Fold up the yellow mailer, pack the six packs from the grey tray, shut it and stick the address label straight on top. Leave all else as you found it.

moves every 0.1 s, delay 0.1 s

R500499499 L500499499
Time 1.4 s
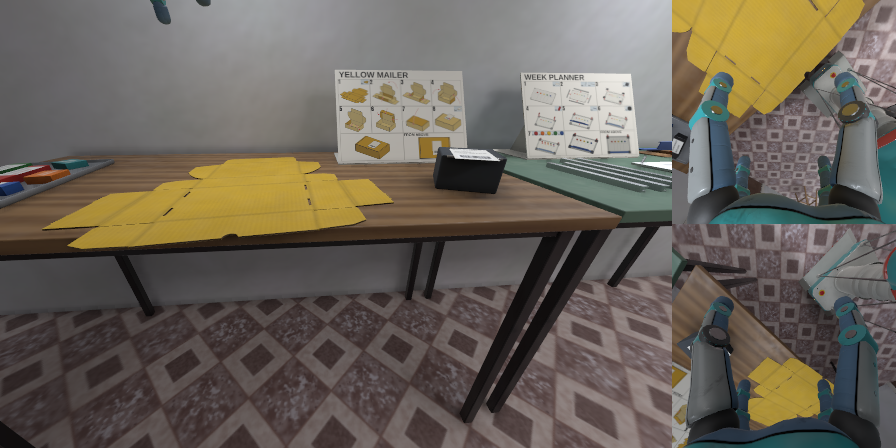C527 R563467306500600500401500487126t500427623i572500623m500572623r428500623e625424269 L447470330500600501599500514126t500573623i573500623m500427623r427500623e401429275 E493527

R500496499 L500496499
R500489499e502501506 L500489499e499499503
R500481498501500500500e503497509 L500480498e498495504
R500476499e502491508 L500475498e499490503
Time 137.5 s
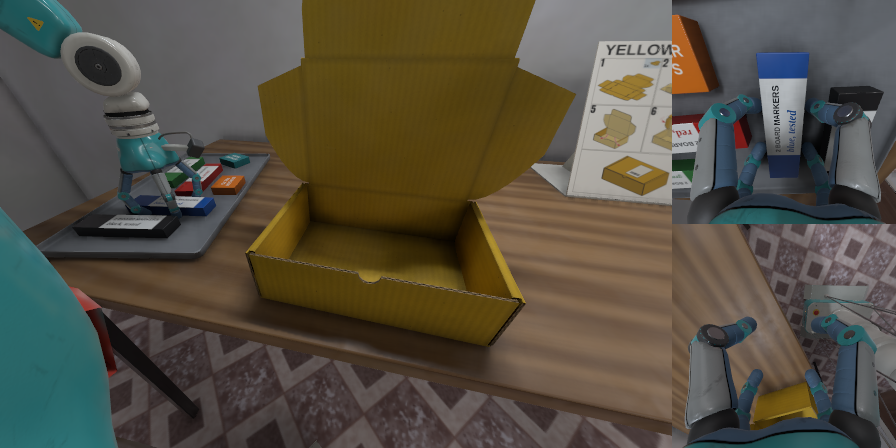C536 R592521262500600500401500490079t500454623i546500623m500546623r454500623e624449200 L423553345500600500566500425063t500538624i538500623m500462623r461500623e384446316 E540536

Lt500494500i495500500m500506500r505500500
Lt500499500i499500500m500506500r505500500
Lt500497499i498500499m500502499r502500499
Lt500492497i490500497m500510497r509500497
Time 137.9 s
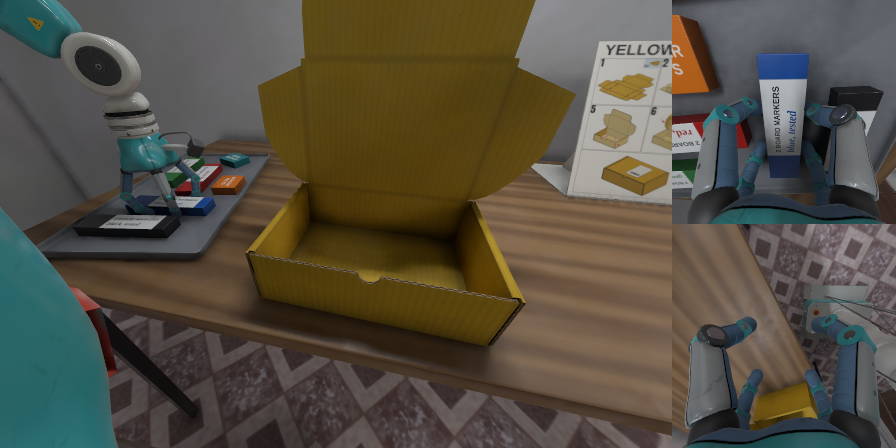C536 R592521262500600500401500490079t500454623i546500623m500546623r454500623e624449200 L423553345500600500566500425055t500534624i535500624m500466624r465500624e384446316 E540536

Lt500486496i482500495m500517495r517500495
Lt500484495i478500493m500522493r521500493
Lr519500494
Lm500520493
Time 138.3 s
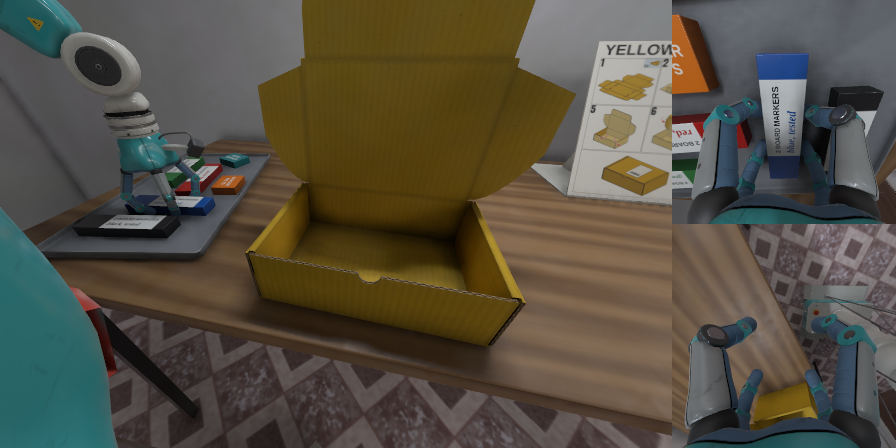C536 R592521262500600500401500490079t500454623i546500623m500546623r454500623e624449200 L423553345500600500566500425050t500531623i533500623m500467623r468500622e384446316 E540536

hold
hold
L499482500
L499464500
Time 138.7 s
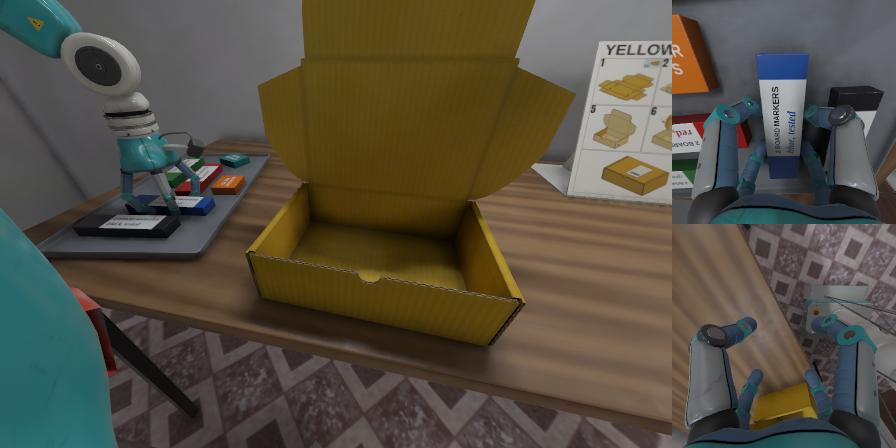C536 R592521262500600500401500490079t500454623i546500623m500546623r454500623e624449200 L423553345500600500566500425049t500531623i533500623m500468623r469500622e384446316 E540536

L500455499e487485474
L500452499e487488473
L500446500501501500500e487489471
L500441500
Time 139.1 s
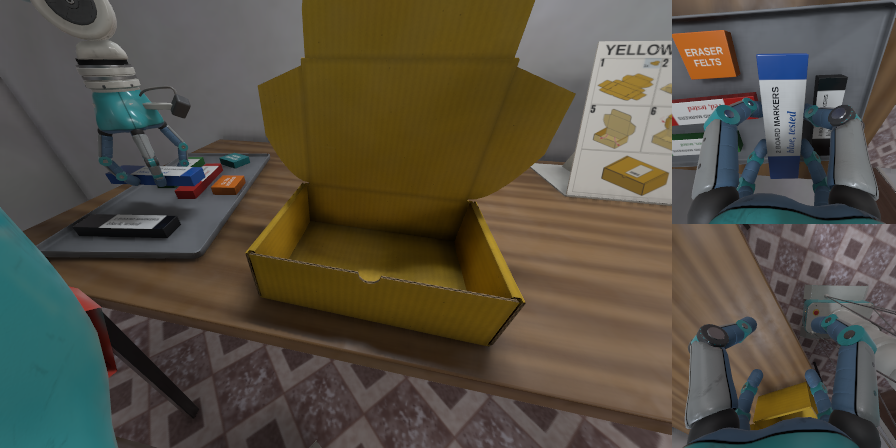C536 R592521262500600500401500490079t500454623i546500623m500546623r454500623e624449200 L423535345500600500566500425049t500531623i533500623m500468623r469500622e379440306 E540536

L500438499501501500500
L500438500501502500500
L500437500501502500500
L500438500501501499500m501520493e496501488
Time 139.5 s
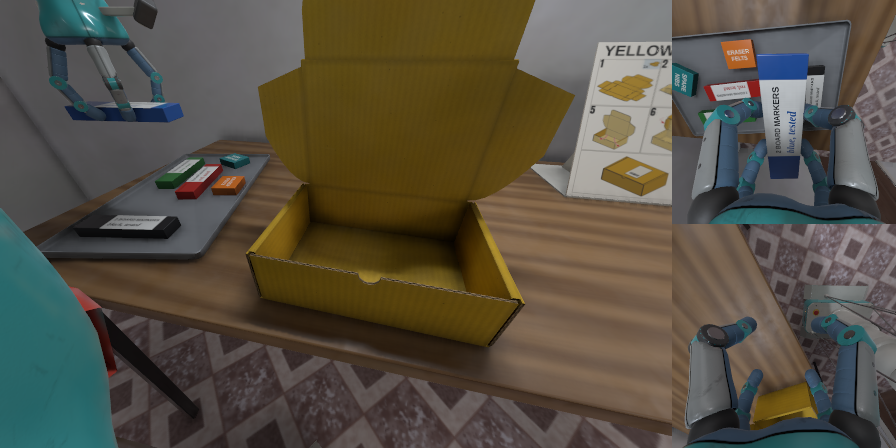C536 R592522262500600500401500490079t500454623i546500623m500546623r454500623e624449200 L423509345500600502564502423049t500530623i533500623m500468623r469500622e375436294 E540536

L502440498501501499500m501520493e498503495
L507444496501502500500m502520493e500502503
R500498500 L520456489m502520493
L533468482501501500500m502520493
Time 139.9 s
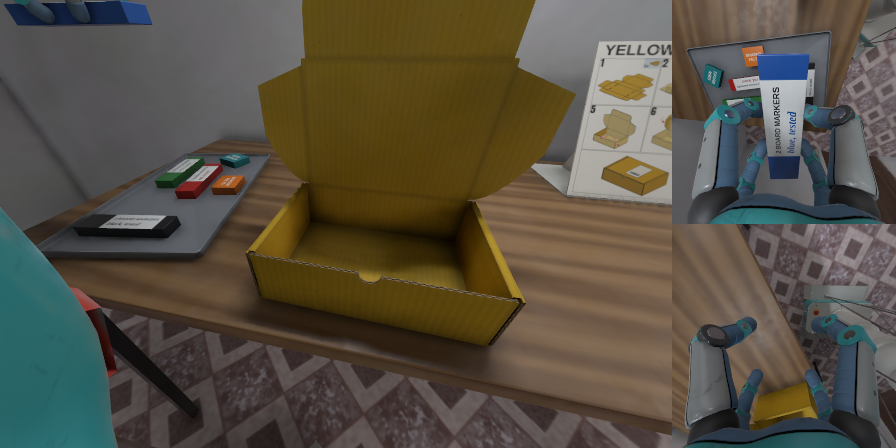C536 R592521262500600500401500490079t500454623i546500623m500546623r454500623e624449200 L424483344501600504562503422049t500530623i533500623m500468623r469500622e374436291 E540536

L544478475501501500500m502520493
L550484472501501500500m502520493
L552486471501502500500m502520493
L552487471501502499500t500488496m502520493
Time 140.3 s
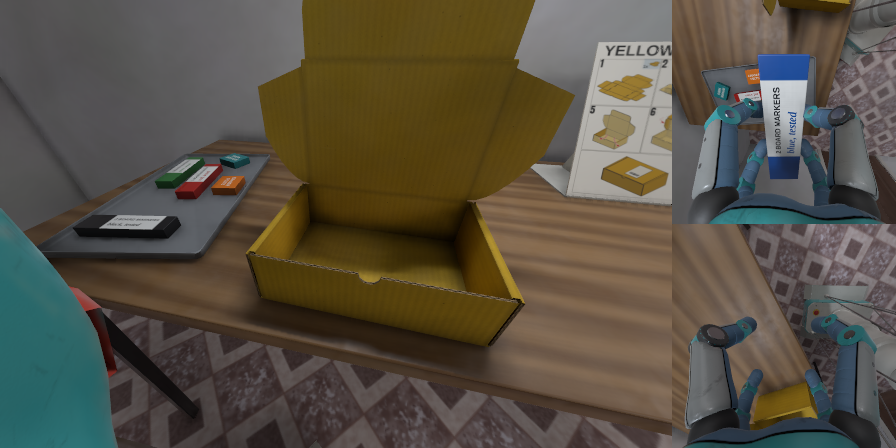C536 R592521262500600500401500490079t500454623i546500623m500546623r454500623e624449200 L442473335501600506561504421048t500530623i532500623m500468623r469500622e378436302 E540536

L552492473501501499500m502520493
L551499476501501499500i481499493m502520493r517499494
L549514483i481499493m502520493r517499494e550506543
L547527489501501499500i481499493m502520493r517499494e549508535
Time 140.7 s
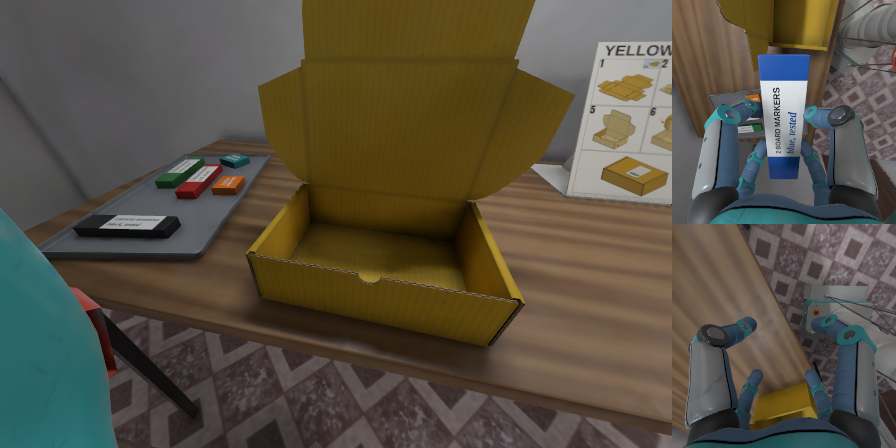C536 R592521262500600500401500490079t500454623i546500623m500546623r454500623e624449200 L465470323501600508559506419048t500530623i532500623m500468623r469500622e396438325 E540536

L546535492501502499500i481499493m502520493r517499494e549512530
L545538494501502499500i481499493m502520493r517499494
L545539495i481499493m503520493r517499494
L545540494501501499500i480499493m503520493r516499494
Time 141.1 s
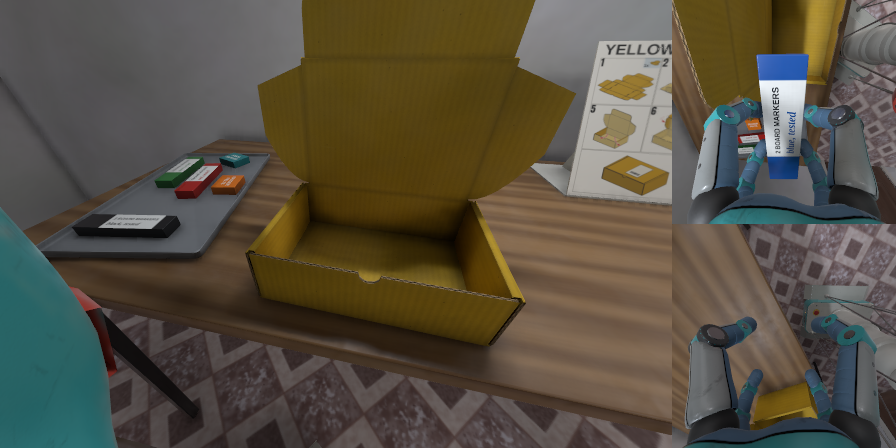C536 R592521262500600500401500490079t500454623i546500623m500546623r454500623e624449200 L486484320502600510557507418049t500530623i533500623m500467623r469500622e418443339 E540536

L545540494502502499500i480499493m503520493r516499494
L543539495i480499493m503520493r516499494
L538542495501501499500i480499494m503520493r516499495
L530546496501501499500i480499494m503520493r516499495
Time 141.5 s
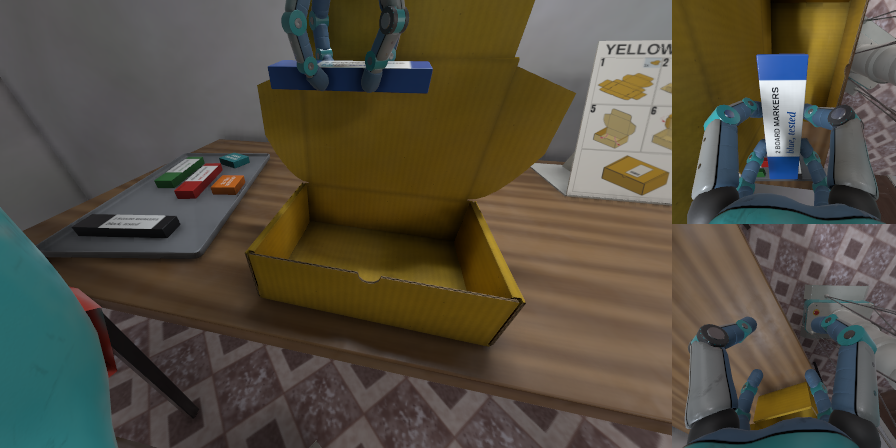C536 R592521262500600500401500490079t500454623i546500623m500546623r454500623e624449200 L506502317502599511556508417049t500530623i533500623m500467623r469500622e441454346 E540536

L517552498502502499500i480499494m503520493r516499495e519529500
L506553499i480499493m503520493r516499495
L500533500i480499493m503520493r516499495
Li480499493m503520493r516499495
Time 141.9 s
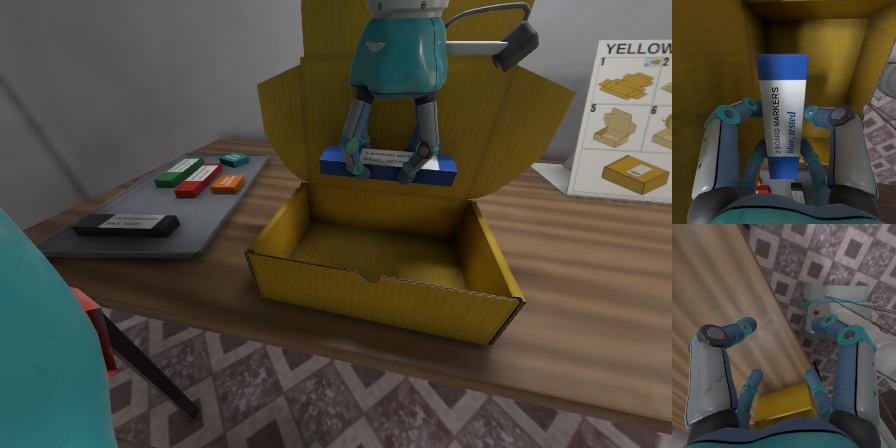C536 R592521262500600500401500490079t500454623i546500623m500546623r454500623e624449200 L515524317503599513554510416049t500530623i533500623m500467623r469500622e451467346 E540536

Li480499493m503520493r516499495
Li480499493m503520493r516499495
Li480498493m504520493r516498495
Li480498493m504520493r516498495
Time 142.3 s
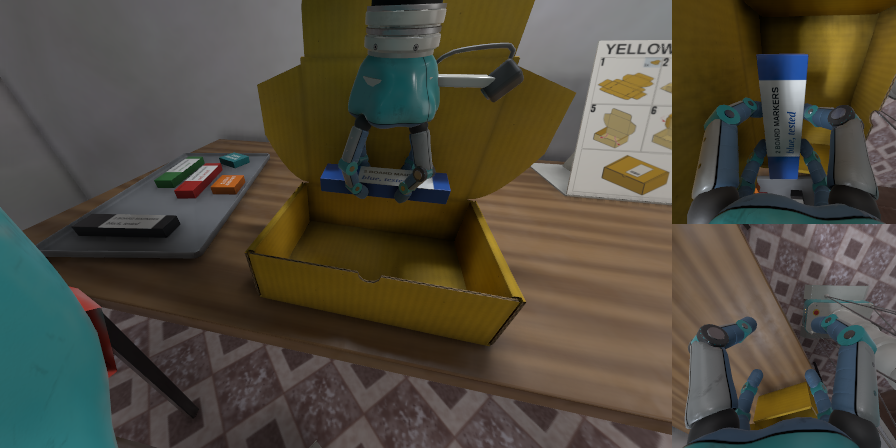C536 R592521262500600500401500490079t500454623i546500623m500546623r454500623e624449200 L515527317503599513554509416049t500530623i533500623m500467623r469500622e451469346 E540536

Li480498493m504520493r516498495
L499499499i480498493m504520493r516498495
Li480498493m504520493r516498495
Li480498493m504520493r516498495
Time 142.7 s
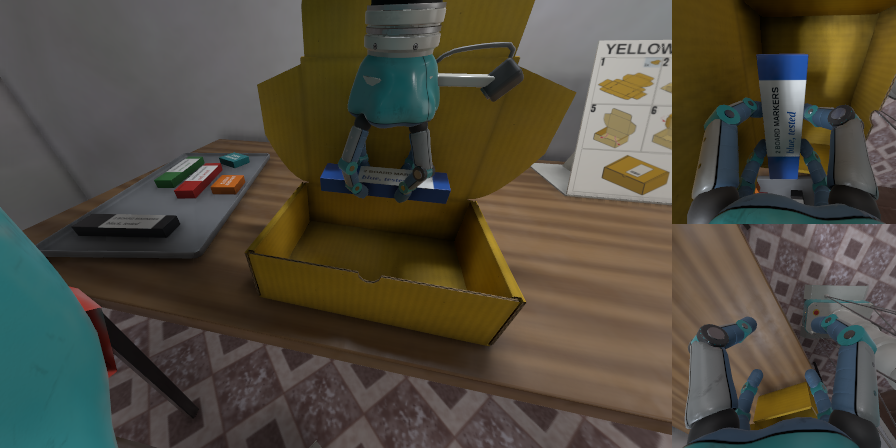C536 R592521262500600500401500490079t500454623i546500623m500546623r454500623e624449200 L515527317503599513554509416049t500530623i533500623m500467623r469500622e451469346 E540536

L499498500i480498493m504520493r516498495
Li480498493m504520493r515498495
Li480498493m504520493r515498495
L499499499i480498493m504520493r515498495
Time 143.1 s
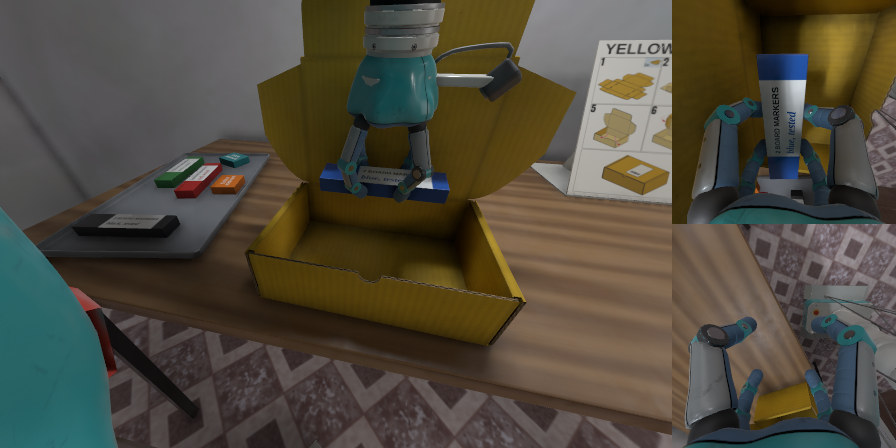C536 R592521262500600500401500490079t500454623i546500623m500546623r454500623e624449200 L515527317503599513554509416049t500530623i533500623m500467623r469500622e451469346 E540536

L499506499i480498493m504520493r515498495
L499519499i480498493m504520493r515498495
L500529499i480498493m504520493r515498495
L499531499i480498493m504520493r515498495
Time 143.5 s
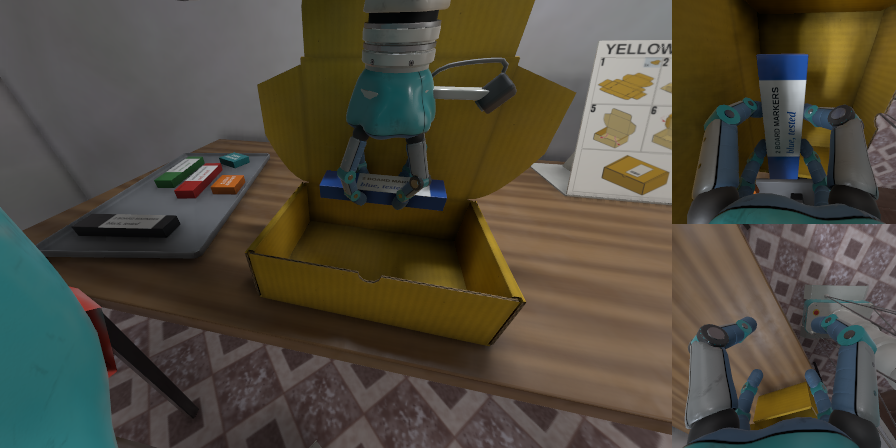C536 R592521262500600500401500490079t500454623i546500623m500546623r454500623e624449200 L515531317503599513554509416049t500530623i533500623m500467623r469500622e451471346 E540536

L499529499i480498493m504520493r515498495
L499528499i480498493m504520493r515498496
L500525499i480498493m504520493r515498496
L500519499i480498493m504520493r515498496
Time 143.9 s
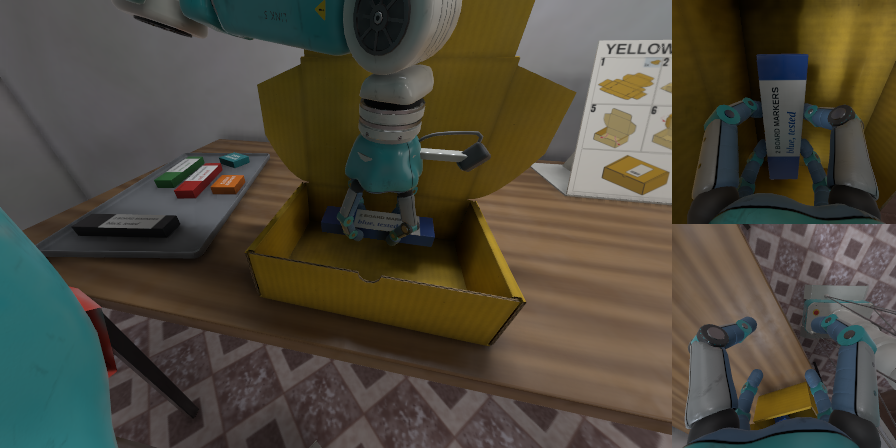C536 R592521262500600500401500490079t500454623i546500623m500546623r454500623e624449200 L515545317503599513554509416049t500530623i533500623m500467623r469500622e451480345 E540536

L499512499i480498493m504520493r515498495
L499504500i480498493m504520493r515498495
Li480498493m505520493r515498495
Li480498493m505520493r515498495
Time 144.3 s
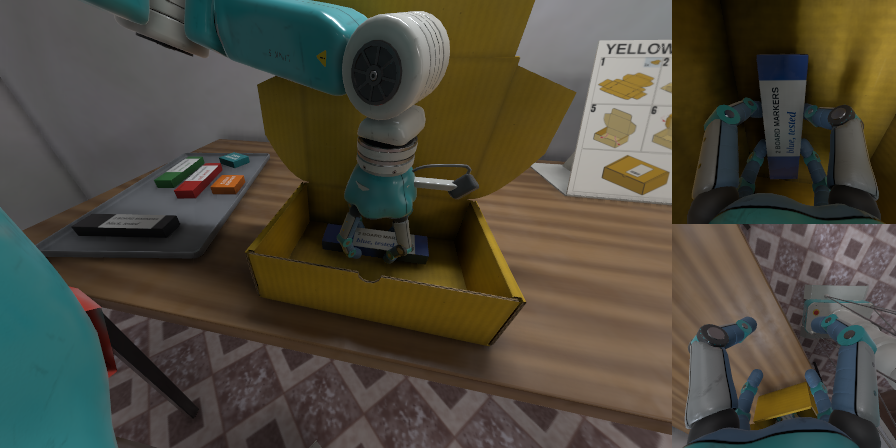C536 R592521262500600500401500490079t500454623i546500623m500546623r454500623e624449200 L515551317503599513554509416049t500530623i533500623m500467623r469500623e451483344 E540536

Li480498493m505520493r515498495
Li480498493m505520493r515498496
Li480498493m505520493r514498496
Li480498493m505520493r514498496
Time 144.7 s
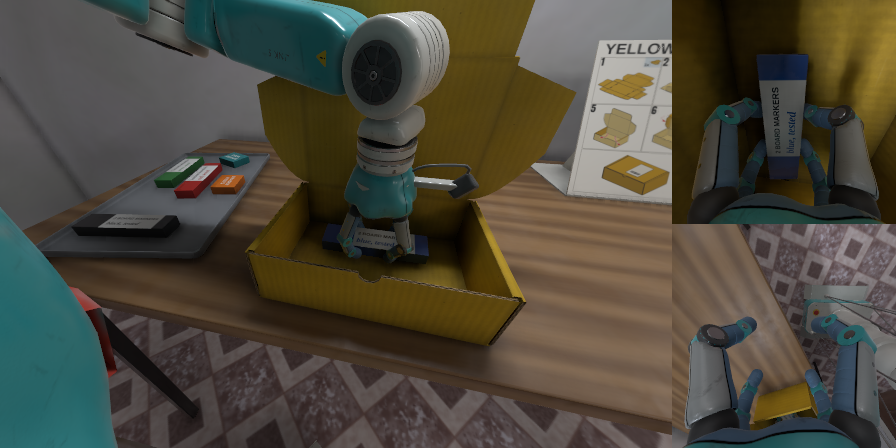C536 R592521262500600500401500490079t500454623i546500623m500546623r454500623e624449200 L515551317503599513554509416049t500530623i533500623m500467623r469500623e451483344 E540536

Li480498493m505520493r514498495
Li480498493m505520492r514498495
Li480498493m505520493r514498496
Li480498493m505520493r514498496
Lt500491497i485498495m503515495r511498497
Lt500497499i495499499m501505499r504499499
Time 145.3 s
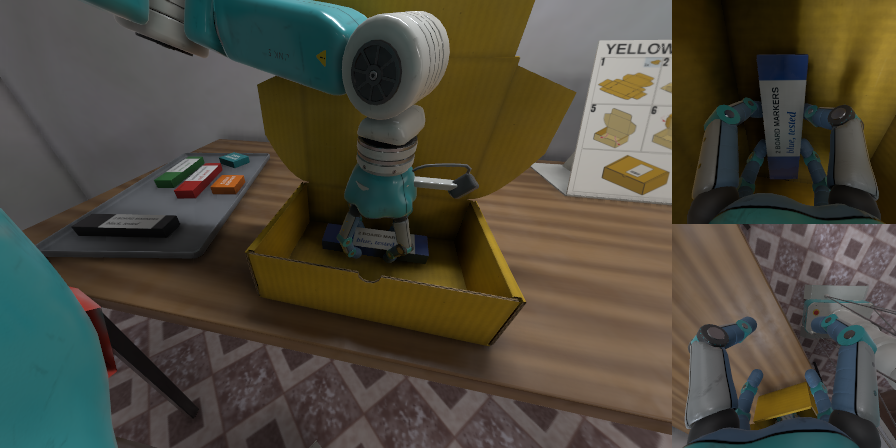C536 R592521262500600500401500490079t500454623i546500623m500546623r454500623e624449200 L515551317503599513554509416050t500531623i533500623m500467623r469500623e451483344 E540536

Lt500501500i501500500m500499500r499500500
Lt500502500i502500500m500498500r498500500
Lt500503500i503500500m500497500r497500500
Lt500504500i503500500m500497500r496500500
Lt500513500i512500500m500488500r487500500
Lt500514500i513500500m500487500r486500500
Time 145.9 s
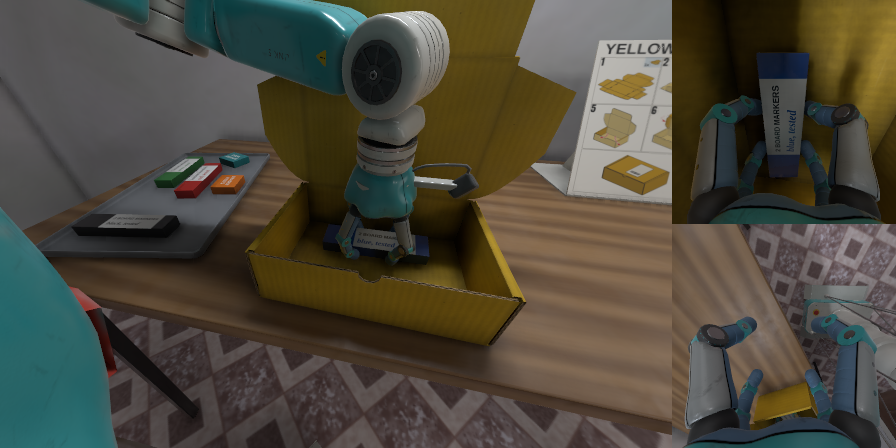C536 R592521262500600500401500490079t500454623i546500623m500546623r454500623e624449200 L515551317503599513554509416059t500536623i537500623m500463623r464500623e451483344 E540536

Lt500509500i509500500m500491500r490500500
Li503500500m500497500r496500500
L500496499i499500500
L500483500m500501500
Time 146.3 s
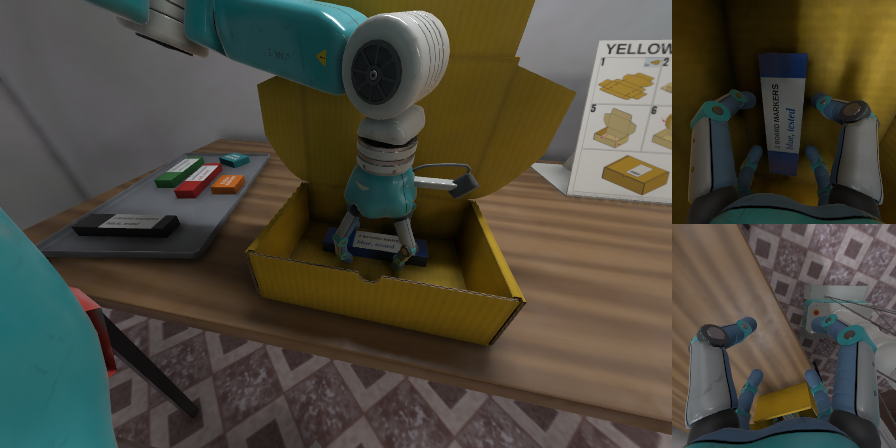C536 R592521262500600500401500490079t500454623i546500623m500546623r454500623e624449200 L515551317503599513554509416080t500547623i547500623m500453623r453500623e451483344 E540536

L500468500
L500459499
L499454499
L499449500
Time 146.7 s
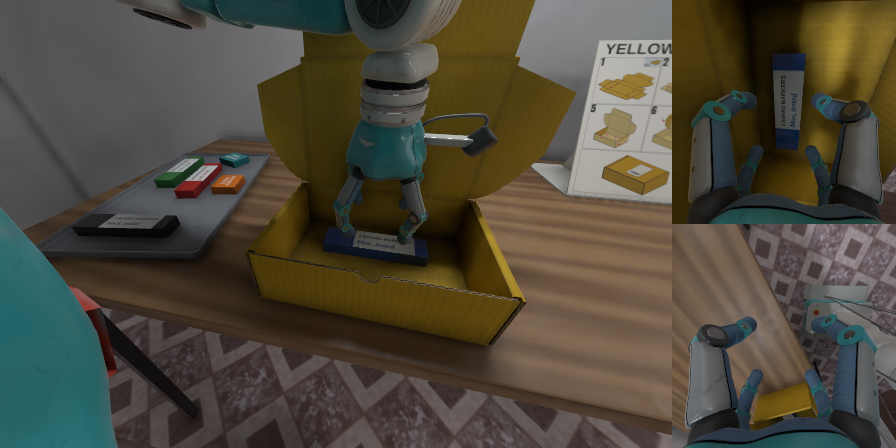C536 R592521262500600500401500490079t500454623i546500623m500546623r454500623e624449200 L515537317503599513554509416079t500547623i546500623m500453623r453500623e451477345 E540536

L500444500
L500440500499499501500e501464500
Re500500500 L500438500499498501500e500462499
L500437500499498500500
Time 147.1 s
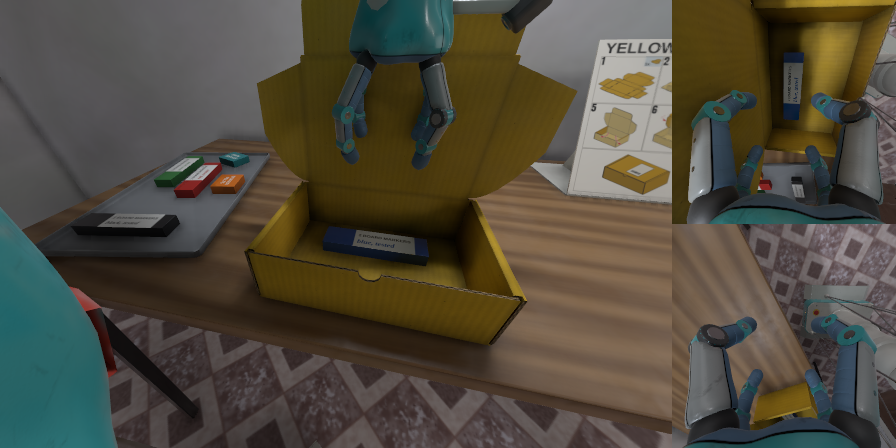C536 R592521262500600500401500490079t500454623i546500623m500546623r454500623e624448200 L515512317503599513555509417079t500547623i546500623m500454623r453500623e450462346 E540536

L499437499498498500500
L499438499498498501500
L499440501499498501500e498460491
L493447505e489461490
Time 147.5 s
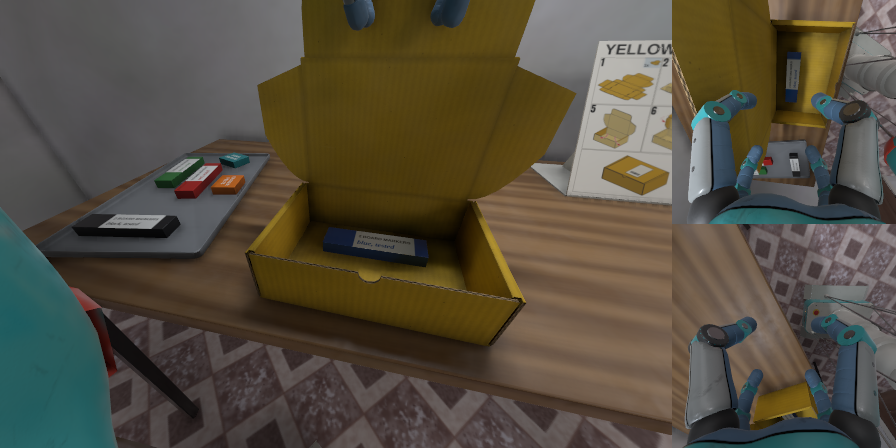C536 R592521262500600500401500490079t500454623i546500623m500546623r454500623e624449200 L515486317502599510557507418079t500547623i546500623m500454623r453500623e450448344 E540536

L484458511499498500500e478469491
L472477523e463485495
L461494533499498500500
L455504537
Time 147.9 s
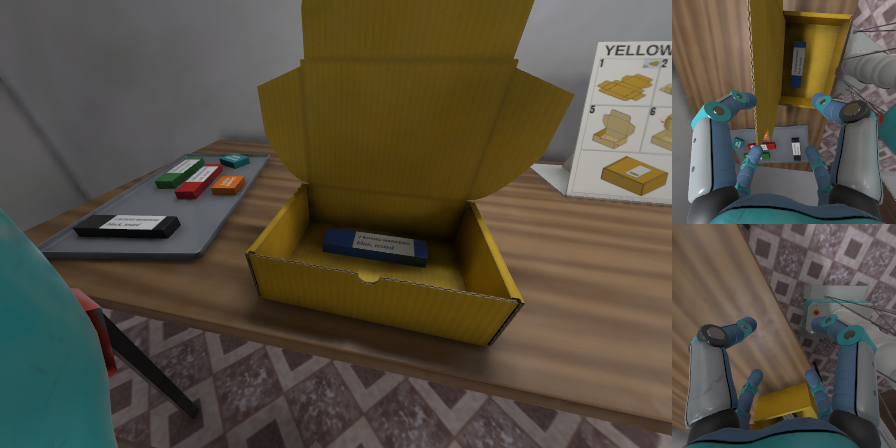C536 R592521262500600500401500490079t500454623i546500623m500546623r454500623e624449200 L506471324502600509559506420079t500547623i546500623m500454623r453500623e440435341 E540536

L453506538499499500500
L452506538499498501500
L452507538499498501500
L453511533499498500500
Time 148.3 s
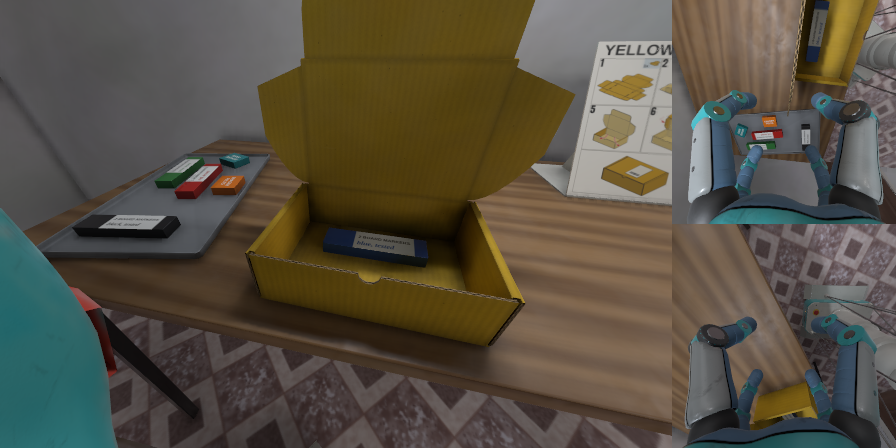C536 R592521262500600500401500490079t500454623i546500623m500546623r454500623e624449200 L485474341501600507561505421079t500547623i546500623m500454623r453500623e417439337 E540536

L455516525499498500500
L457525510499498501500
L460535495
L461540486499499500500
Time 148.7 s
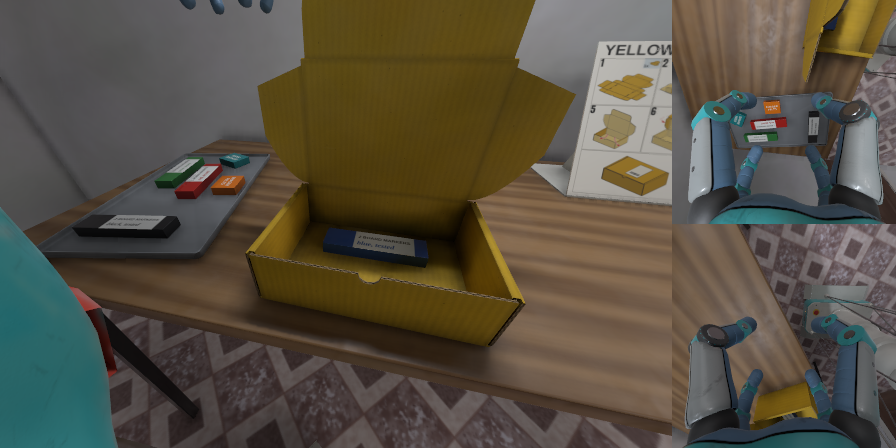C536 R592521262500600500401500490079t500454623i546500623m500546623r454500623e624449200 L465484349501600505563503423079t500547623i546500623m500454623r453500623e398442328 E540536

L461542483499498500500
L462544482499498500500
L463544482498498500500
L462544482
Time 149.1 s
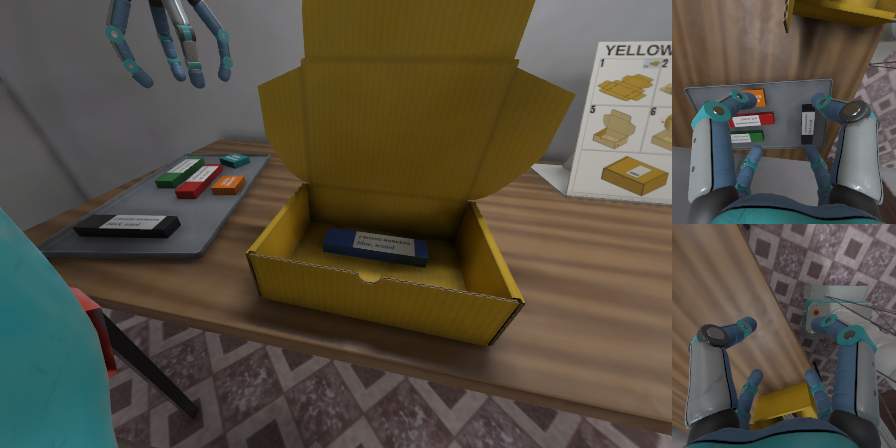C536 R592521262500600500401500490079t500454623i546500623m500546623r454500623e624449200 L449504342501600503565502424079t500547623i546500623m500454623r453500623e384439313 E540536

L461544482499498500500e487493473
L462544482499498500500e491495479
L462544483499498500500e495494485
L461544483499498501500e498495491
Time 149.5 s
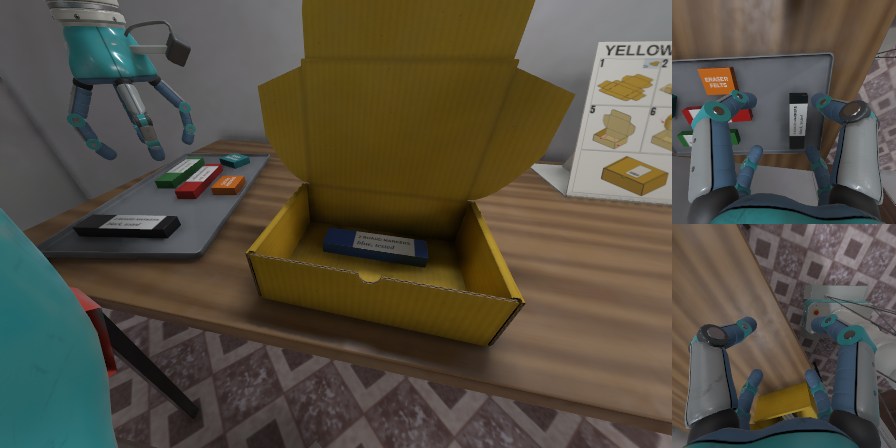C536 R592521262500600500401500490079t500454623i546500623m500546623r454500623e624449200 L432525334501600501567501426079t500547623i546500623m500454623r453500623e378436301 E540536

L464540483499499501500
L478524489
L493507496
hold
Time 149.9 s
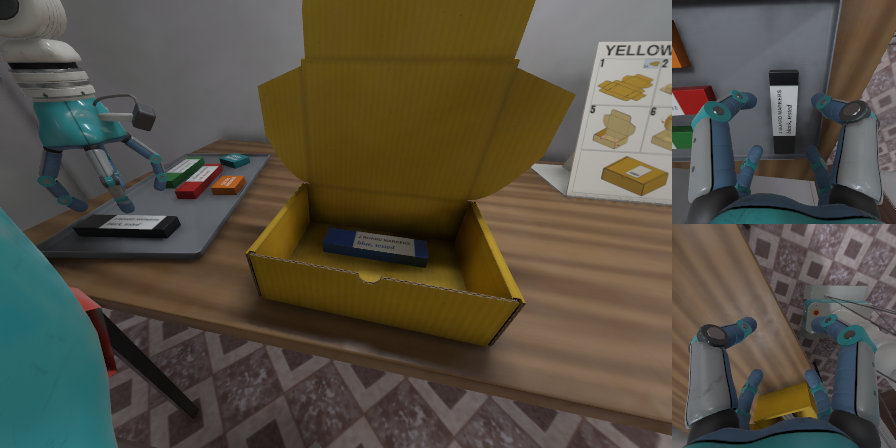C536 R592521262500600500401500490079t500454623i546500623m500546623r454500623e624449200 L420539329500600500568500427079t500547623i546500623m500454623r453500623e378434299 E540536

hold
hold
hold
hold
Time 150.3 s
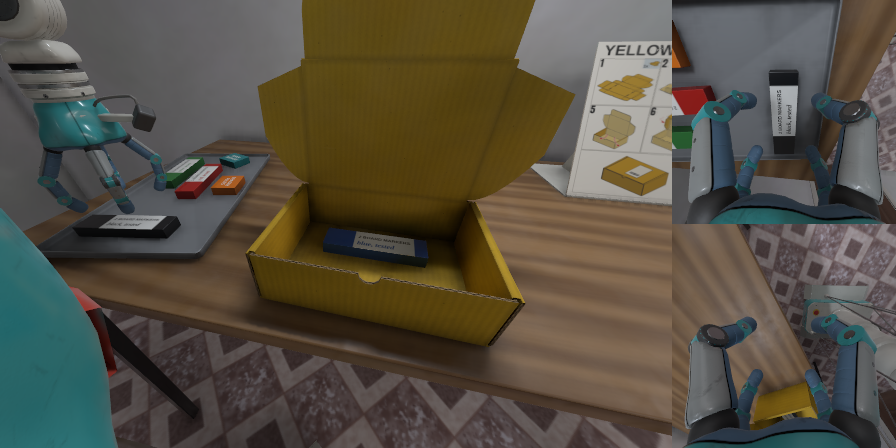C536 R592521262500600500401500490079t500454623i546500623m500546623r454500623e624449200 L420539329500600500568500427079t500547623i546500623m500454623r453500623e378434299 E540536

L500499500
hold
hold
L493510500
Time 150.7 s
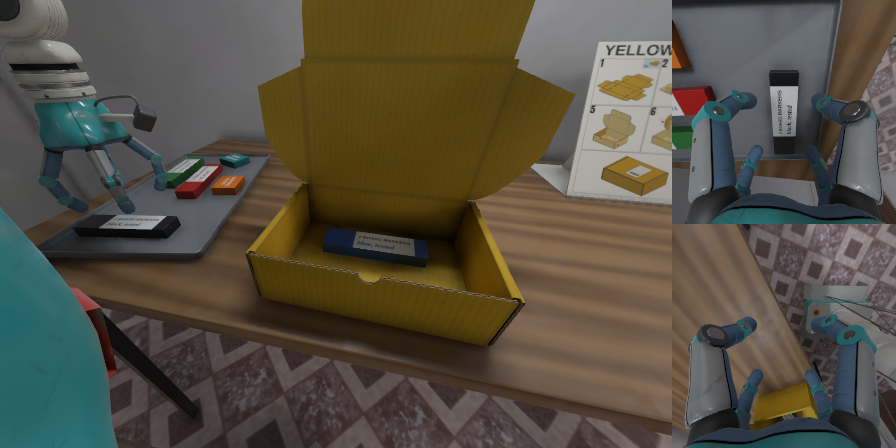C536 R592521262500600500401500490079t500454623i546500623m500546623r454500623e624449200 L420539329500600500568500427079t500547623i546500623m500454623r453500623e378434299 E540536

L486522501
L486524500
L490522500
L495520499
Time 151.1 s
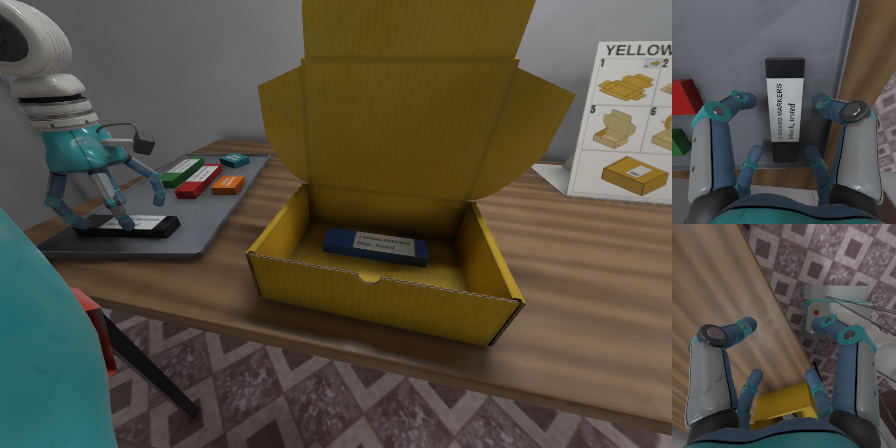C536 R592521262500600500401500490079t500454623i546500623m500546623r454500623e624449200 L416547329500600500568500427079t500547623i546500623m500454623r453500623e379436303 E540536

L498517500
L499509500
hold
L499500499
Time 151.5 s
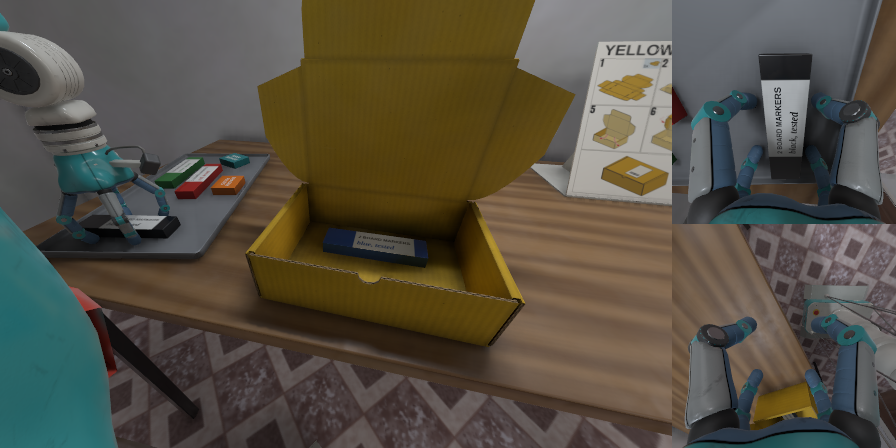C536 R592521262500600500401500490079t500454623i546500623m500546623r454500623e624449200 L415553329500600500568500427079t500547623i546500623m500454623r453500623e380440308 E540536

hold
Lt500496500i496500500m500504500r504500500
L500499500t500495500i495500500m500505500r505500500
L500497500t500495500m500505500
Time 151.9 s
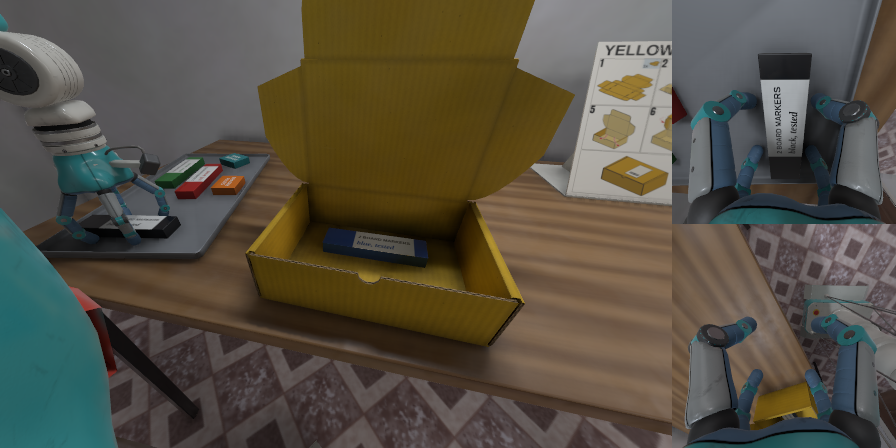C536 R592521262500600500401500490079t500454623i546500623m500546623r454500623e624449200 L415553329500600500568500427076t500545623i546500623m500455623r454500623e380440308 E540536

Lt500495500i495500500m500505500r505500500
Lt500495500i495500500m500505500r505500500
Lt500495500i495500500m500505500r505500500
Lt500495500i495500500m500505500r505500500
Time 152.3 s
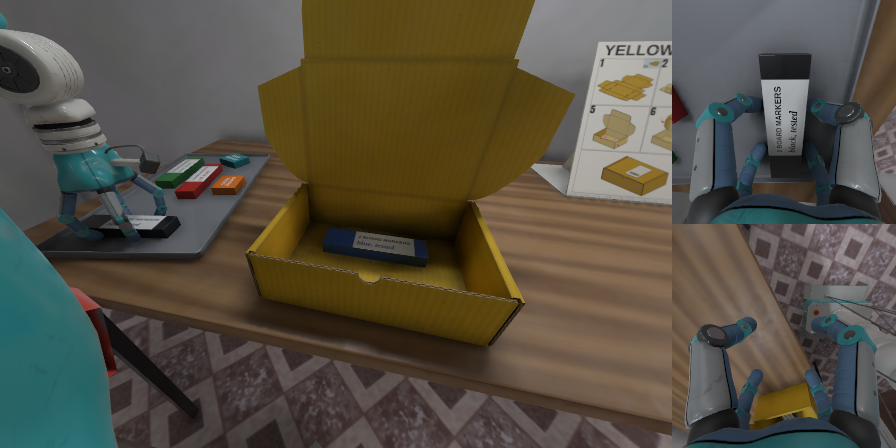C536 R592521262500600500401500490079t500454623i546500623m500546623r454500623e624449200 L415553329500600500568500427065t500539623i540500623m500461623r460500623e380440308 E540536

Lt500495500i495500500m500505500r505500500
Lt500495500i495500500m500505500r505500500
Lt500495500i495500500m500505500r505500500
L499499499t500499500i501500500m500501500r502500500
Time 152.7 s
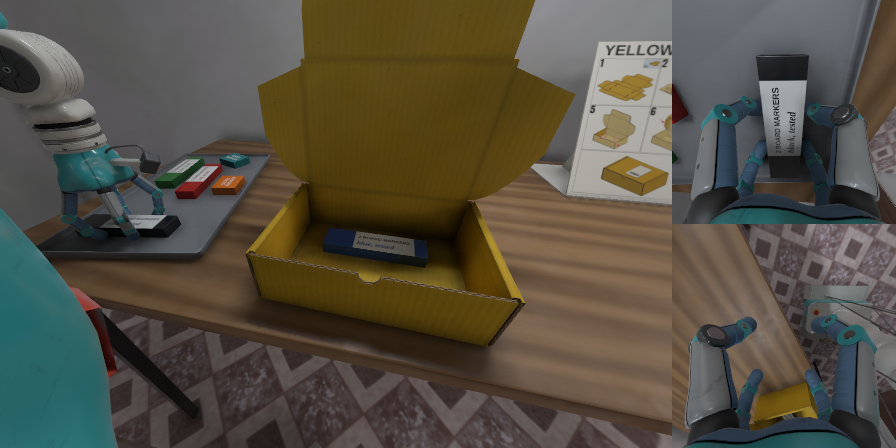C536 R592521262500600500401500490079t500454623i546500623m500546623r454500623e624449200 L415553329500600500568500427055t500534624i536500623m500465623r465500623e380440308 E540536

Lt500494498i493500498m500508498r507500498
Lt500489496i485500495m500516495r515500495
Lt500485495i478500493m500522493r521500493
Lm500520493r519500494
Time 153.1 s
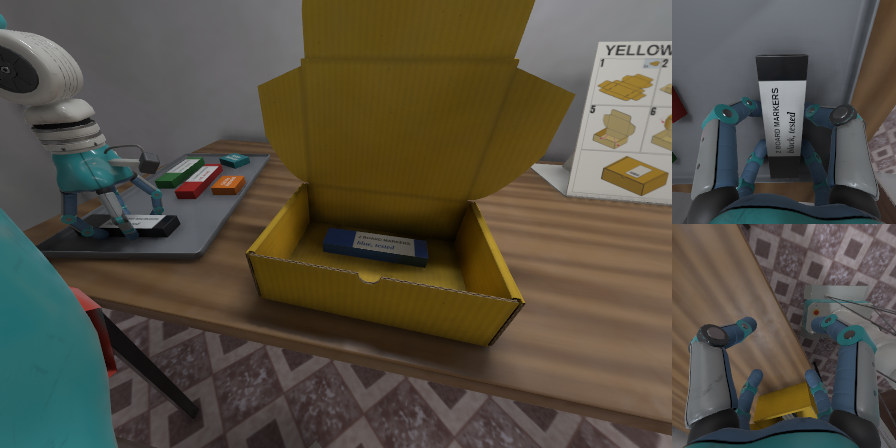C536 R592521262500600500401500490079t500454623i546500623m500546623r454500623e624449200 L415553329500600500568500427051t500532623i534500622m500467623r467500622e380440308 E540536

L500490500
L500474500
L500461500
L500456499e492482465
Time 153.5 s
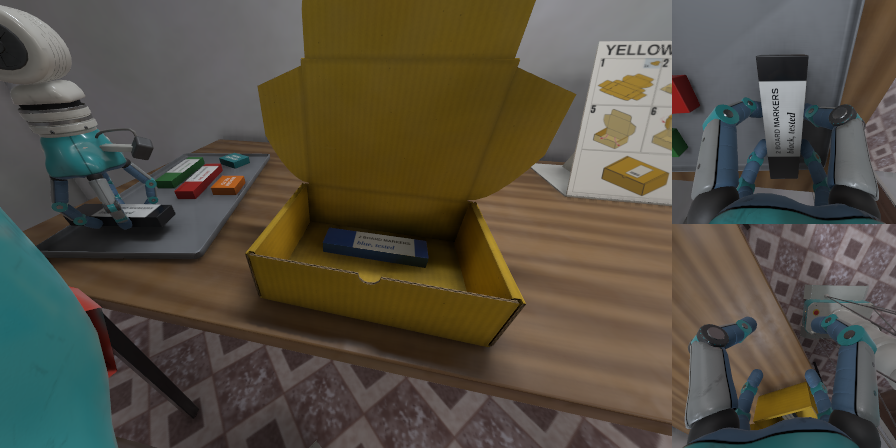C536 R592521262500600500401500490079t500454623i546500623m500546623r454500623e624449200 L415546329500600500569501427050t500531623i533500622m500468623r468500622e379436304 E540536

L500452499e492484461
L500446500499502500500e493486460
L500441500
L500440500500502499500
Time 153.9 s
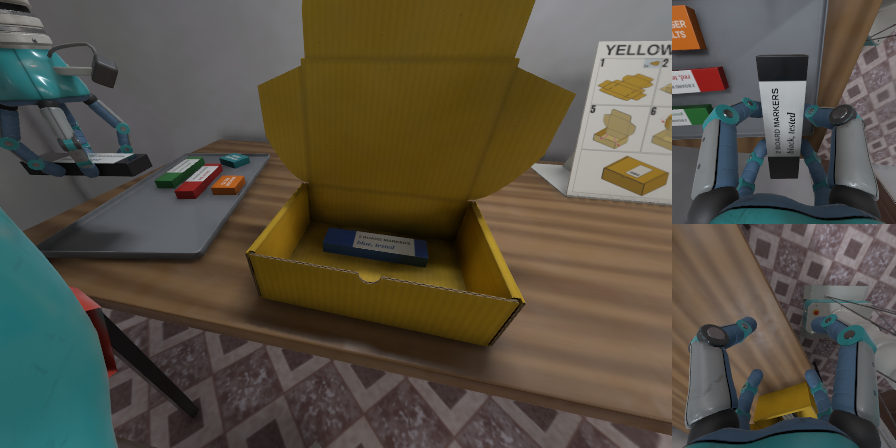C536 R592521262500600500401500490079t500454623i546500623m500546623r454500623e624449200 L415523329500600500567500426050t500531623i533500622m500468623r468500622e376429287 E540536

L499448500e496500471
L499462500500501500500e488519483
L500472500e481537494
L499474501e483539500
